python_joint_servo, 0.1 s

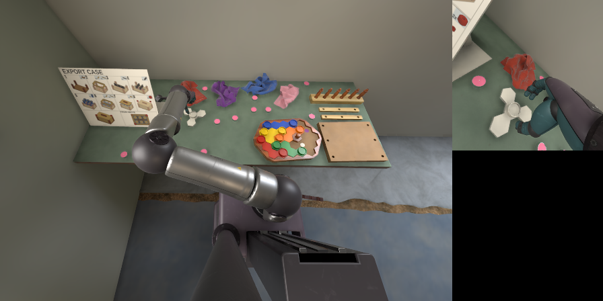R joints -76 70 -61 82 64 29 -1, 574 374 121, 1 -1 -100, 99 10 1, 55, tips 15 12 124, 23 82 125, 7 82 125, -10 40 66, -22 39 59. Torso joints 705. Base. Camera 1 157 797, 41 0 -91, 0 -100 0
arm.servo_j([-1.322, 1.220, -1.059, 1.426, 1.113, 0.499, -0.021])
arm.gripper.move(0.055)
arm.move_thumb(0.015, 0.012, 0.124)
arm.move_index(0.023, 0.082, 0.125)
arm.move_middle(0.007, 0.082, 0.125)
arm.move_ring(-0.010, 0.040, 0.066)
arm.move_little(-0.022, 0.039, 0.059)
torso.move(0.705)
base.move(0.000, 0.000, 0.000)

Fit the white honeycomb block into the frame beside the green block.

arm.servo_j([-1.280, 1.235, -1.040, 1.395, 1.120, 0.490, -0.037])
arm.move_thumb(0.015, 0.011, 0.124)
arm.move_little(-0.021, 0.039, 0.060)
